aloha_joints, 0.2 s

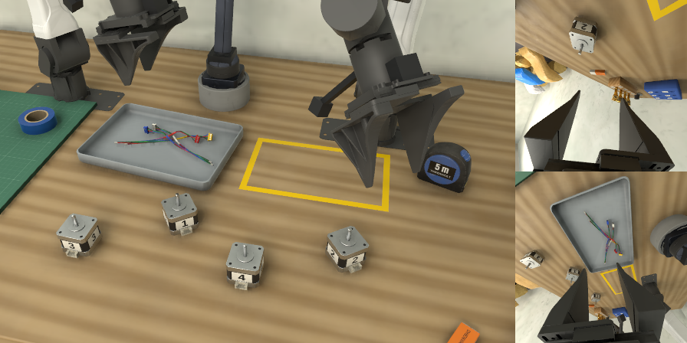R joints 61 -11 109 67 86 -17, 179 -87 145, 7 26 -96, -98 20 -2, 50. L joints 15 -28 132 42 125 42, 321 307 130, 60 44 -68, -61 79 -2, 68. Camera 797 250 509, -75 -17 -64, -22 97 0
[0.259, -0.495, 2.300, 0.736, 2.181, 0.730, 0.90, 1.071, -0.195, 1.894, 1.172, 1.509, -0.294, 0.67]

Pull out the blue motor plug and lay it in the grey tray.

[0.219, -0.519, 2.297, 0.749, 2.157, 0.687, 0.90, 1.062, -0.184, 1.863, 1.204, 1.507, -0.302, 0.67]
